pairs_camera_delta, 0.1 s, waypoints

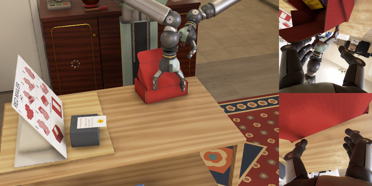R 134 -30 1703, 2 86 51, 100 -5 5, 104, tips 0 -62 145, 23 60 147, 0 60 147, -23 60 147. L 194 -192 1766, -35 81 -46, 93 34 -10, 74, tips 0 47 145, 23 -45 146, 0 -45 147, -23 -45 146. Base. Camera 934, -2 -86 -51

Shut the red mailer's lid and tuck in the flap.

R: position x=+4 y=-20 z=+2 rotation rx=+0.0 ry=-3.7 rz=-2.6 grip=-1 thumb thumb_x=+0 thumb_y=+0 thumb_z=+0 index index_x=+0 index_y=+0 index_z=+0 middle middle_x=+0 middle_y=+0 middle_z=+0 ring ring_x=+0 ring_y=+0 ring_z=+0 | L: position x=-1 y=-2 z=+1 thumb thumb_x=+0 thumb_y=+0 thumb_z=+0 index index_x=+0 index_y=+0 index_z=+1 middle middle_x=+0 middle_y=+0 middle_z=+0 ring ring_x=+0 ring_y=+0 ring_z=+0 | base forward=+0 left=+0 turn_left=+0.0
